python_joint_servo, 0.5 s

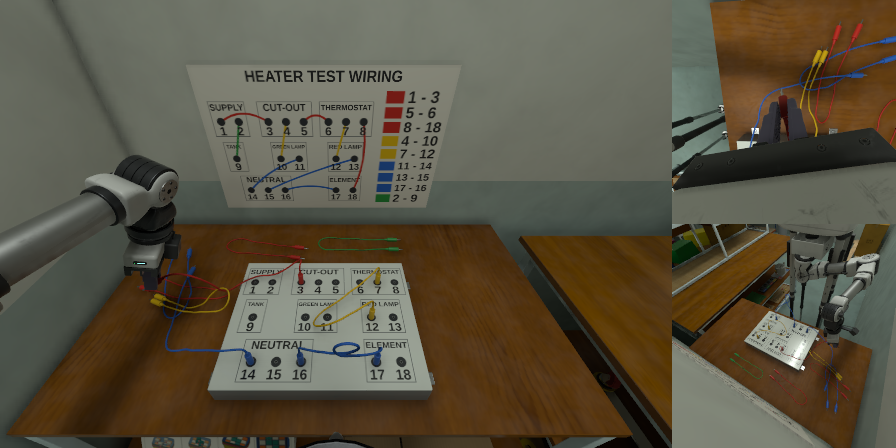R joints -92 110 89 107 88 94 -116, 605 357 189, -6 33 -94, 98 20 1, 12. Torso joints 671. Base. Head 0 39. Camera 255 0 614, 78 0 -63, 0 -100 0
arm.servo_j([-1.611, 1.922, 1.548, 1.868, 1.538, 1.634, -2.024])
arm.gripper.move(0.012)
torso.move(0.671)
base.move(0.000, 0.000, 0.000)
head.move(0.001, 0.684)

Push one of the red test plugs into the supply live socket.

arm.servo_j([-1.501, 1.836, 1.404, 1.625, 1.181, 1.694, -1.640])
arm.gripper.move(0.000)
